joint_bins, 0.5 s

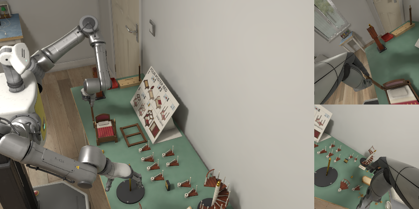R joints 14 141 -47 123 -35 13 159, 438 -476 310, 0 0 -100, 100 0 0, 104, tips 9 -10 133, 25 112 135, 7 113 135, -11 113 131. L joints 110 49 -117 127 -77 86 12, 369 218 191, 0 0 -100, 26 -96 0, 0, tips 17 -39 134, 17 -64 136, 7 -47 77, -11 -43 68. Torso joints 692. Base. Camera 346 -1270 1376, 21 75 -63, 97 -25 3

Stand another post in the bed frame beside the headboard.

128 128 128 128 128 128 128 255 128 128 128 128 128 128 128 128 128 128 128 128 127 129 128 126 127 127 125 1 127 128 128 128 129 127 128 128 128 128 128 128 128 128 128 128
